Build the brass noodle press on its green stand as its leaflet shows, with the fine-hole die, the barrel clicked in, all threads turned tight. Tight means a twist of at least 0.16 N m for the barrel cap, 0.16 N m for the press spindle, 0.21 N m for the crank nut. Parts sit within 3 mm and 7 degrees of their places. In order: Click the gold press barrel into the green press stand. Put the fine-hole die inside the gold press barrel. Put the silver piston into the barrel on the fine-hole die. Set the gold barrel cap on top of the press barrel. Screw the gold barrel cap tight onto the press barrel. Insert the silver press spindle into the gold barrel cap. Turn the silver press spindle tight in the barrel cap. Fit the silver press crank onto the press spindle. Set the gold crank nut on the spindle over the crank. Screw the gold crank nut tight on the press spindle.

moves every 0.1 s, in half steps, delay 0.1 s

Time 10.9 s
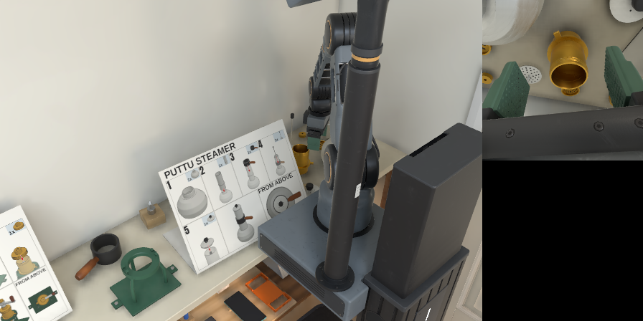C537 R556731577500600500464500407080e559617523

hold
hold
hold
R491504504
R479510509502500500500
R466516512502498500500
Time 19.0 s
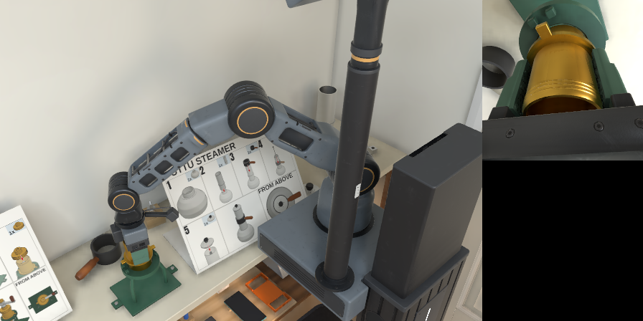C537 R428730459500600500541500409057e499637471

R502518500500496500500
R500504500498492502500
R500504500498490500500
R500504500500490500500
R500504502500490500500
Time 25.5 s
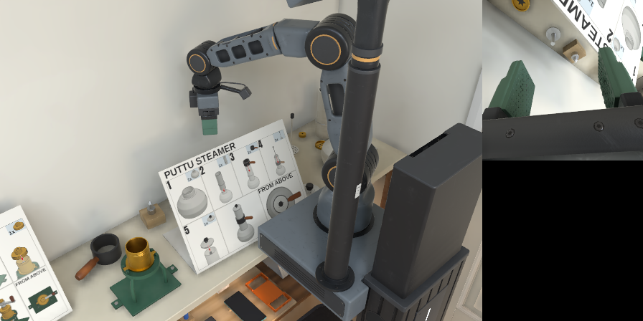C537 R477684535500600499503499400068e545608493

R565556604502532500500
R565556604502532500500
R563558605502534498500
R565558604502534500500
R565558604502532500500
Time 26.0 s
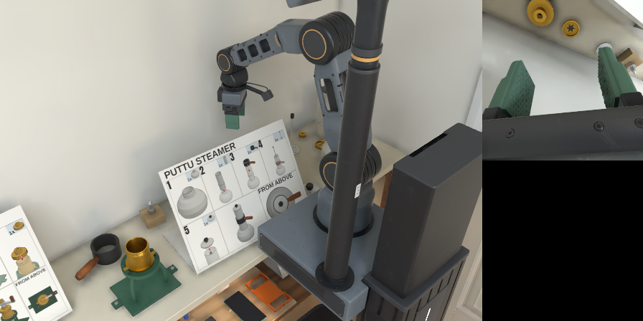C537 R494698561500600499473499404068e542611505

R565558604500532500500
R562564603500534498500
R559570597502532500500
R551576581502530500500
R541582565502526500500
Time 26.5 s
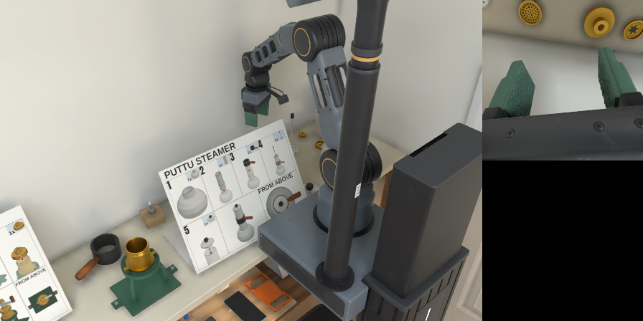C537 R511714586500600499447499415068e541620524

R529588547502522498500
R519590531502520500500
R512590518502516500500
R508590508502514500500
R503590503500512500500
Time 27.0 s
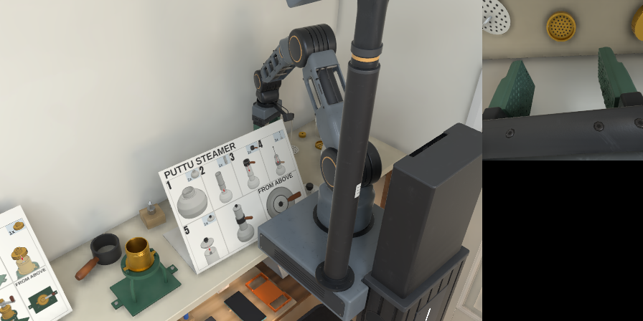C537 R517736595500600499433500426068e539632537

R500584500500512500500
R500566500502510500500
R500544500502506500500
R500520500
R500506500
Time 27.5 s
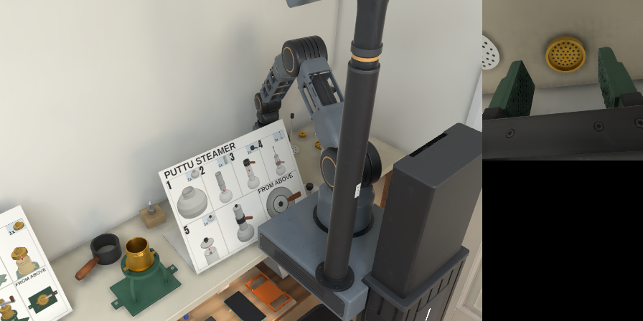C537 R517753596500600500427500432068e537640543

hold
hold
R498508502
R495518505
R489528507
R488532509
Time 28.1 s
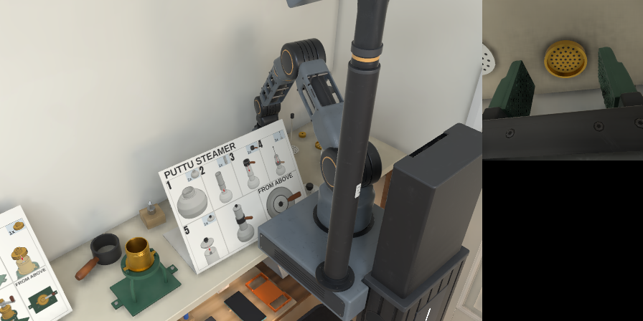C537 R516756597500600500427500431068e536642544

R493528506
R498520502
R500510500
hold
hold
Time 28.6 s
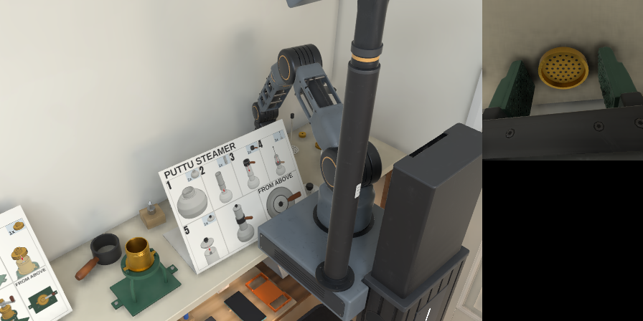C537 R515761597500600500427500431068e535647547

R500500500500500500460
R500500500500500500460
R500500500500500500460
R500500500500500500460
R500500500500500500460
R500500500500500500460
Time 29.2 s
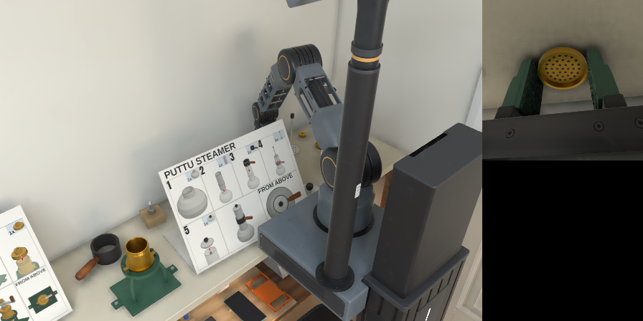C537 R515761597500600500427500431048e535647547

R500500500500500500490
R500500500500500500490
R500500500500500500490
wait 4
R500484500
R500466500500502500500
R500436500500504500500
R498412500500508500500
R498394500500510500500
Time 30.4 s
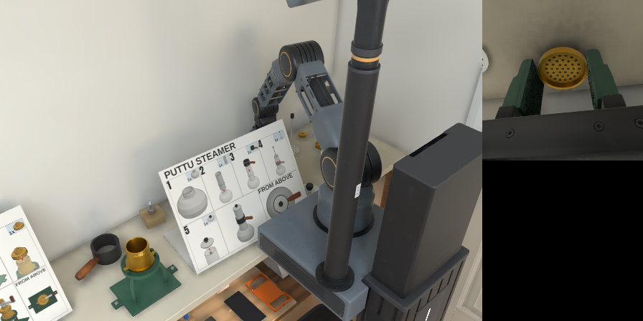C537 R515754597500600500426500432047e536642544

R497388497498510500500
R491388488498510500500
R483392477500512500500
R468400456500514500500
R453410437498516500500
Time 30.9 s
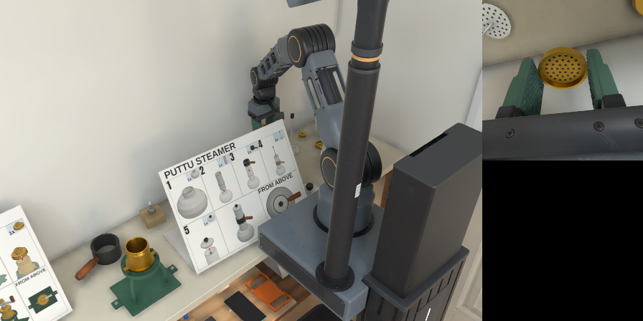C537 R513726595500600500420500440047e539626532

R440426417498516500500
R433442404500516498500
R428454397500516498500
R425458396498518500500
R425460396498518500500
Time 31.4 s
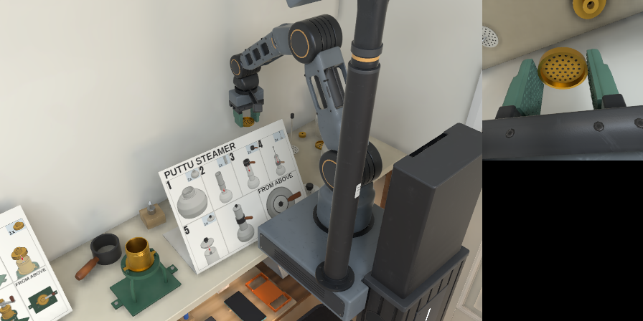C537 R497708574501600501412501452047e539615514

R427460394498518500500
R427462394500516500500
R425460394500516500500
R423460396498516500500
R423460396498518500500
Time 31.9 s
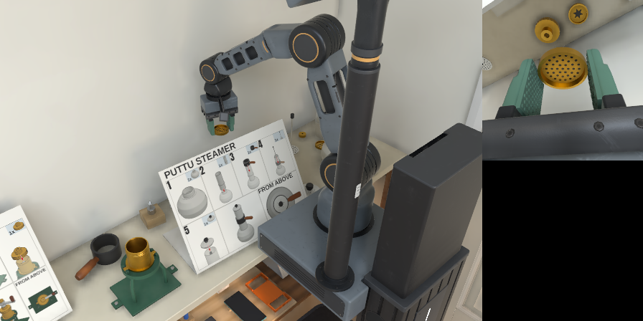C537 R478697547501600501406501467047e538611500

R425462394498518500500
R424464392498518500500
R426470390498516500500
R426478390500516500500
R427492387500516502500
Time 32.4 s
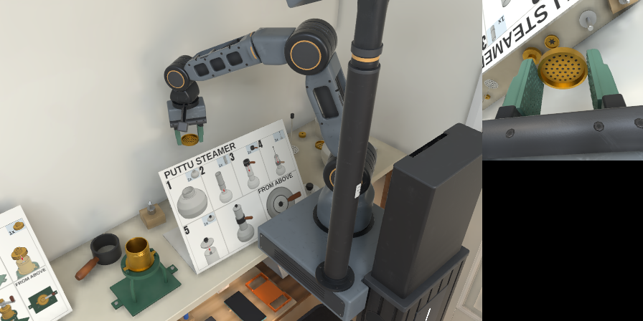C537 R458687520501600500402501482047e533611492

R431504384500516502500
R435522383498516500500
R441536384498514500500
R448556389498512500500
R457572393500512500500
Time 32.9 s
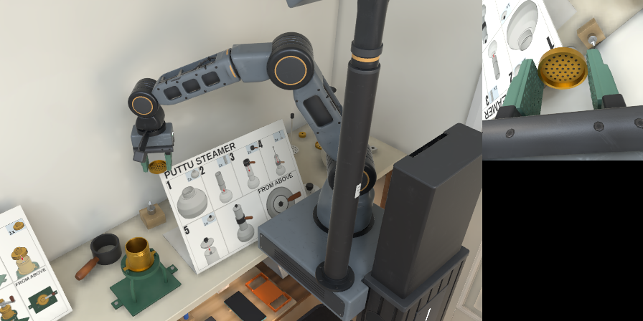C537 R441690491501600500400501496047e521616485

R463584400500510500500
R466590403500508502500
R473584416498508502500
R478576429498506500500
R484558454498504500500
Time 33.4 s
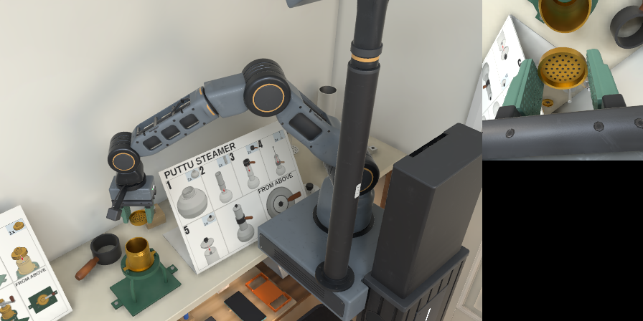C537 R430711464500600500400500505047e506629474

R490542476
R498522490
R500508498
R500500500
hold
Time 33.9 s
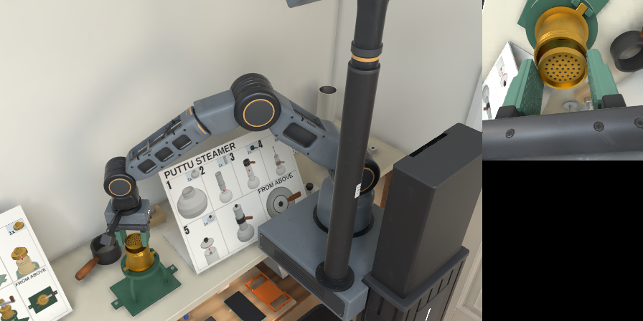C537 R428719459500600500400500506047e503632472

hold
R500500500
R500502500
R502506498
R503510497
R504512499
R502512500
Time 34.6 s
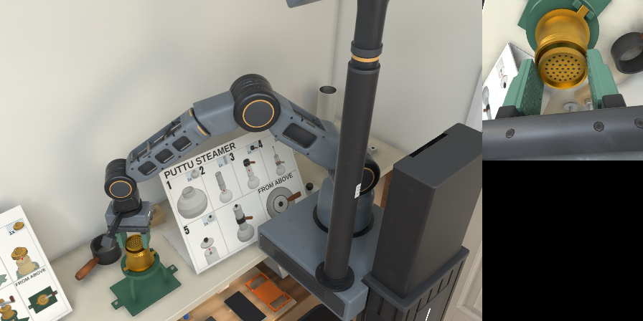C537 R429720459500600500400500506047e503632472

R500510500
R500508500
hold
hold
R500500500502502500500
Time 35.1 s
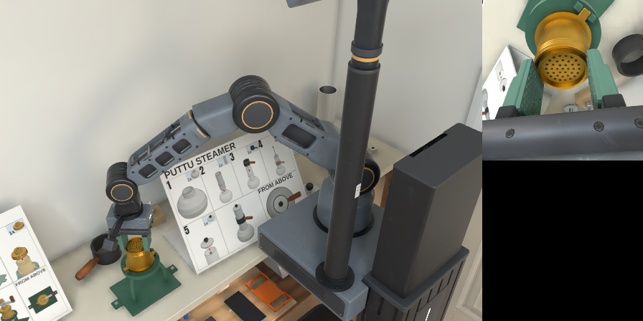C537 R429722459500600500400500506047e502633471

hold
R500500500500500500500
hold
hold
R500500500500500500513
hold
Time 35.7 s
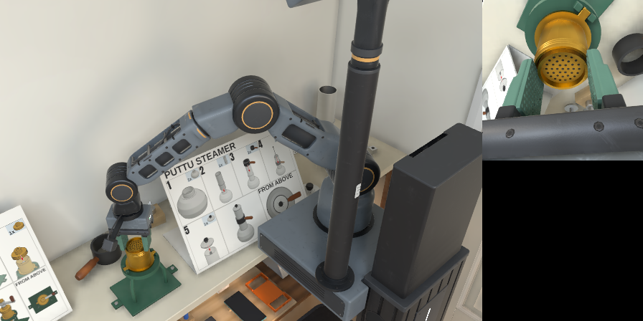C537 R429722459500600500400500507047e502633471

hold
hold
hold
hold
R500492502
R500480502
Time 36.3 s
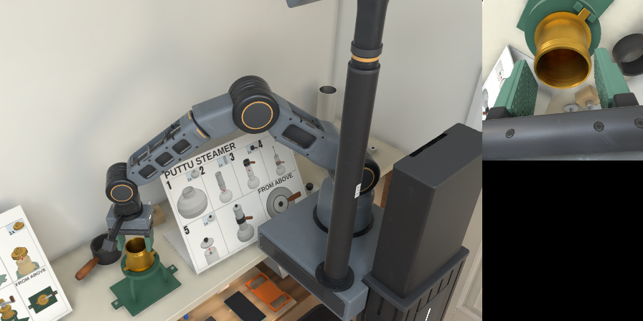C537 R429722459500600500400500507060e502633471

R495476524
R487484560
R479496597
R475506618
R477512626
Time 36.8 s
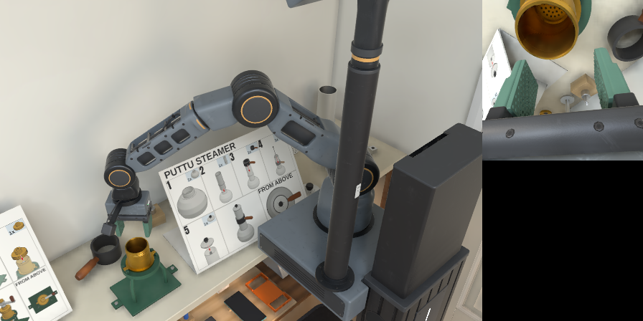C537 R426718470500600500400500507060e502632476

R480516628
R487518626
R498522628500498502500
R514522626
R535524619
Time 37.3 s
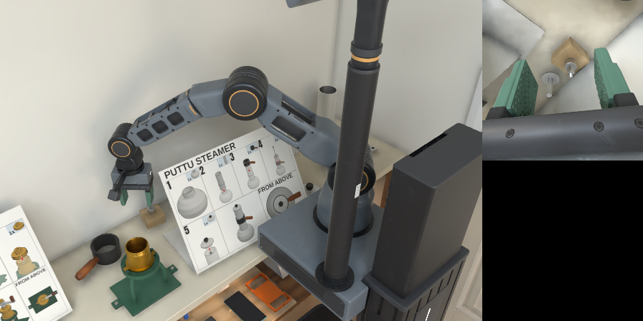C537 R423723503500600500400500506060e499637491

R555530609500500500474
R569538595
R566548575
R551558552
R532558532
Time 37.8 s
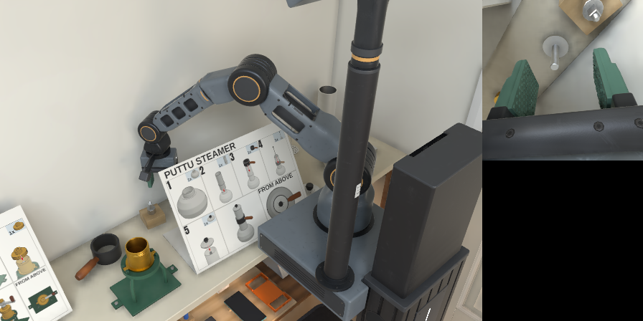C537 R437732529499600499400499506054e503635504

R516548515
R505530503502498500500
hold
hold
hold
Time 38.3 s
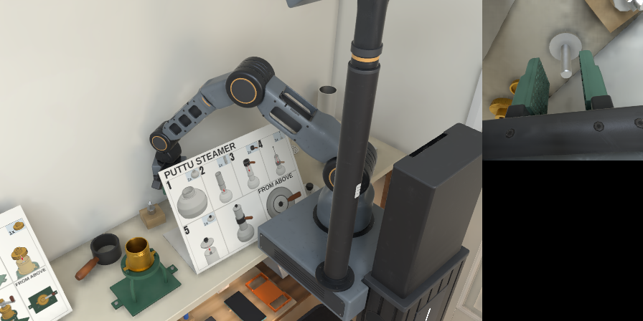C537 R442742533500600500400500505034e501639507

hold
R500504508
R501510514
R502520520
R500524520
R501524512
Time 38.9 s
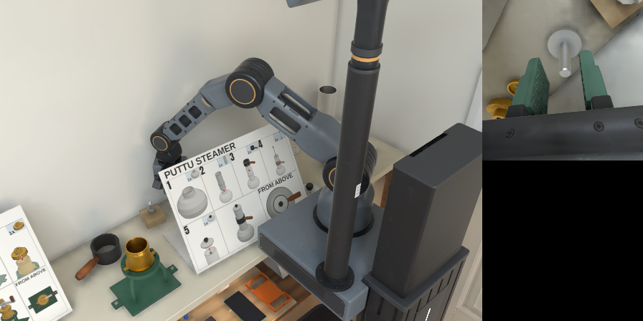C537 R442744536500600500400500505034e501640509

R500516502
R500508498
hold
hold
R500500500500500500466
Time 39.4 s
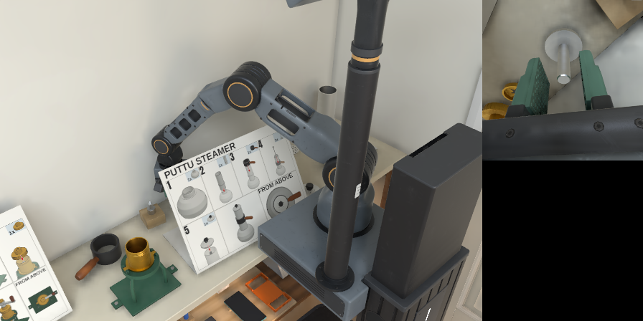C537 R442748537500600500400500505034e500643510

hold
hold
hold
hold
hold
hold
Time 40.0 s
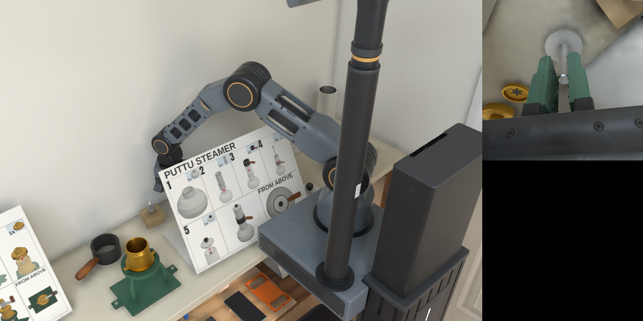C537 R442748537500600500400500505014e500643510

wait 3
R500486500
R500470500
R494442491
R487420480
R474408459
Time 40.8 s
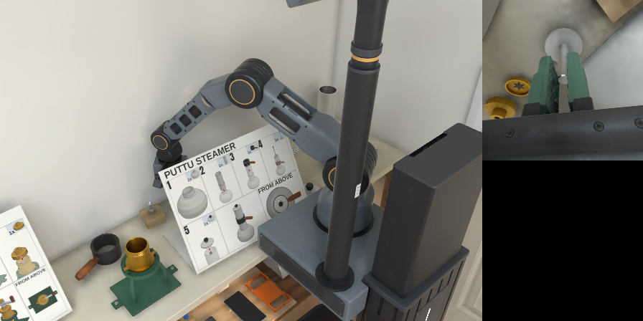C537 R441740536500600500400500505013e503637507

R464412439
R452420423
R448426413
R448432405
R454438398
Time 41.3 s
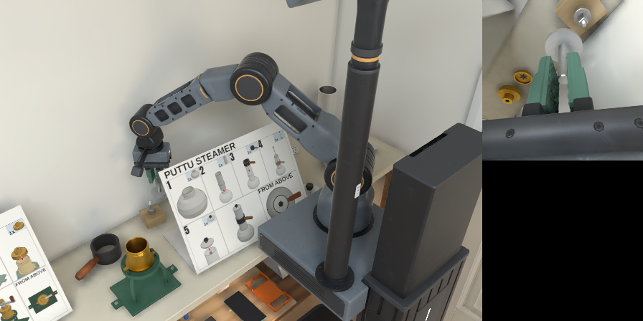C537 R431720521500600500400500505013e504632499

R465446391
R478452386
R491460379
R505470378
R517478375
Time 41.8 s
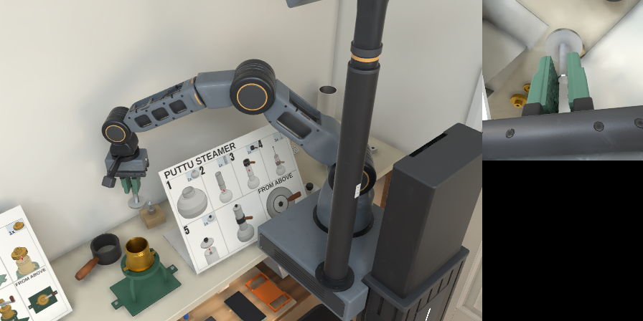C537 R423706492500600500400500505013e503631486

R526486377
R524492390
R522502407
R515508437
R511512465
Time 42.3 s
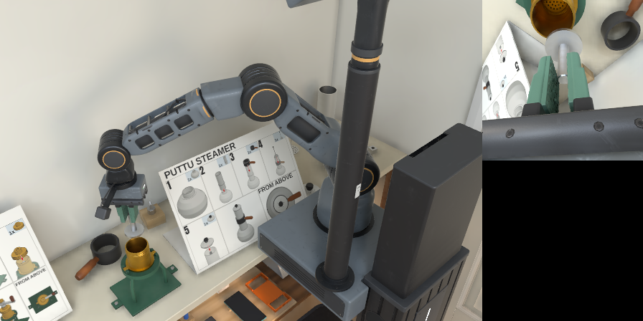C537 R427704462500600500400500505013e507627474

R505510487
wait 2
R500498500
hold
R500504500
R500512500
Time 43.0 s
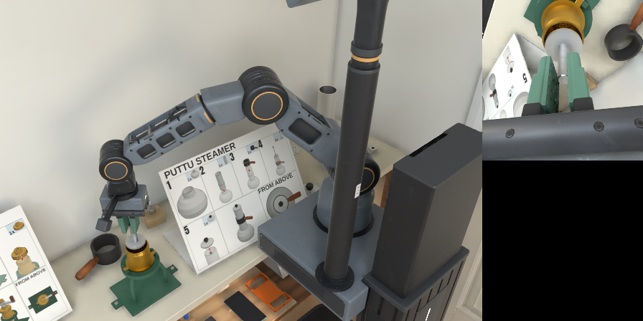C537 R428706457500600500400500505013e507628472

R500516500
R500518500
R502528500
R500538500
R500544502
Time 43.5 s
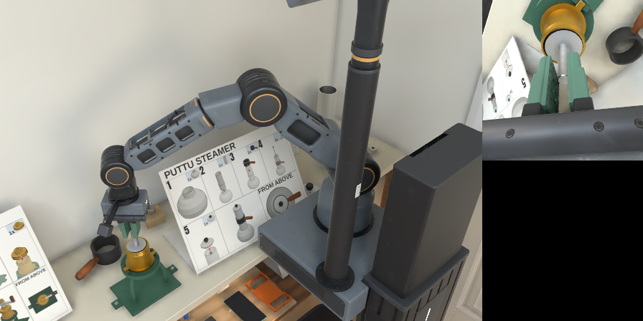C537 R428710457500600500400500505013e506629471

R502544502
R502538500
R500530500500500500515
R500516500
hold
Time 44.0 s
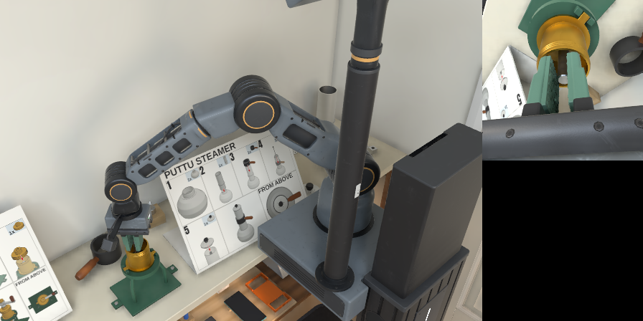C537 R428721457500600500400500505013e502633471

hold
hold
hold
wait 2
R501488504500500498540
R504472509500498498540
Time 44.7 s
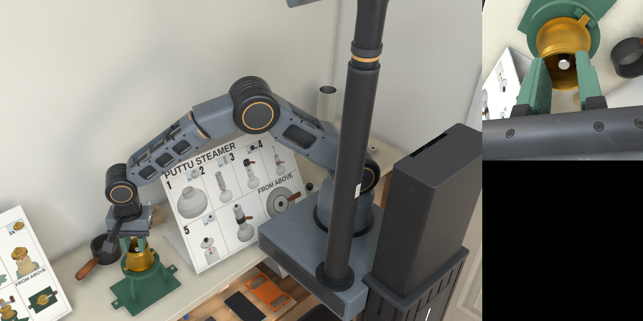C537 R429721457500600500400500505028e502633471

R514454534500490500540
R529444563500482500540
R538436588500474500540
R543434599500470500540
R546434602500468500500
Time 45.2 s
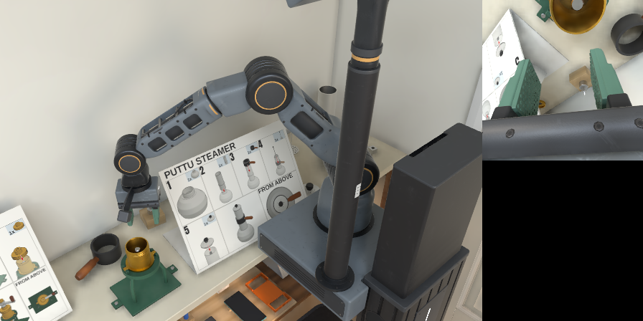C537 R435708471500600500400500490057e510624476

R546434604500468500500
R546434604500468500500
R547434606500468500500
R547438608500466500500
R547444610502462498500
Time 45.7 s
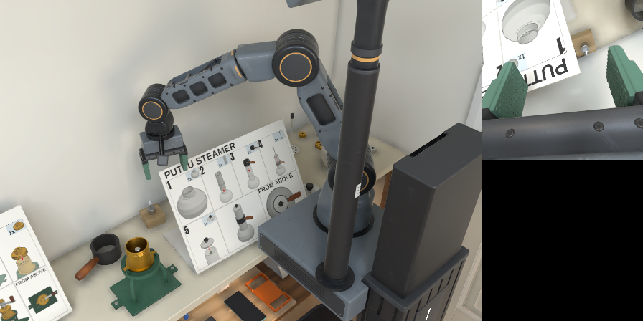C537 R449690501499600499409499459084e528613488

R550460614502456498500
R553476617502448500500
R557500618500440500500
R557522614500434500500
R553550609500430500500
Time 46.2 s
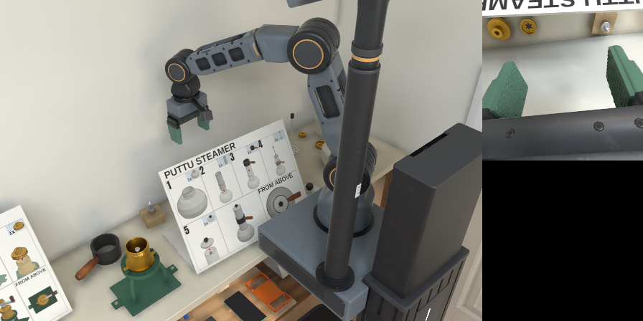C537 R462685527500600499433499426084e535610493

R551570599502428500500
R546588588502428500500
R542598579502428502500
R541606571500430502500
R540608569500430500500
